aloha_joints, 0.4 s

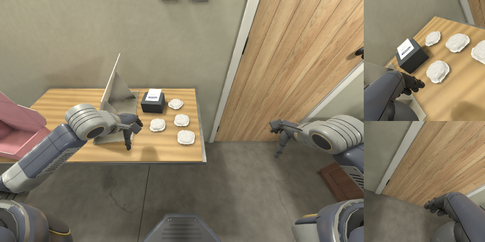R joints 94 72 -82 125 52 -81 46, 399 -364 914, 0 0 -100, 94 -34 0, 96, tips 15 -12 123, 21 104 125, 4 105 125, -13 106 121, -28 104 102. L joints 64 63 -77 125 49 -87 40, 434 192 911, -1 0 -100, -99 17 1, 96, tips 15 11 123, 21 -104 125, 4 -105 126, -13 -106 122, -28 -104 103. Torso joints 507. Base. Head 0 49. Camera 114 0 1365, 66 0 -76, 0 -100 0
[1.110, 1.100, -1.343, 2.182, 0.847, -1.526, 0.692, 1.00, 0.015, 0.011, 0.123, 0.021, -0.104, 0.125, 0.004, -0.105, 0.126, -0.013, -0.106, 0.122, -0.028, -0.104, 0.103, 1.641, 1.249, -1.424, 2.186, 0.911, -1.419, 0.798, 1.00, 0.015, -0.012, 0.123, 0.021, 0.104, 0.125, 0.004, 0.105, 0.125, -0.013, 0.106, 0.121, -0.028, 0.104, 0.102, 0.507, 0.000, 0.000, 0.000, -0.001, 0.851]

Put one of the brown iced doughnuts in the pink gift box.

[1.117, 1.101, -1.341, 2.200, 0.848, -1.533, 0.698, 1.00, 0.015, 0.011, 0.124, 0.021, -0.105, 0.124, 0.004, -0.105, 0.126, -0.013, -0.106, 0.122, -0.028, -0.104, 0.103, 1.658, 1.249, -1.420, 2.199, 0.917, -1.419, 0.794, 1.00, 0.015, -0.012, 0.123, 0.021, 0.106, 0.124, 0.004, 0.106, 0.125, -0.013, 0.106, 0.122, -0.028, 0.104, 0.102, 0.507, 0.036, 0.001, 0.006, 0.000, 0.852]
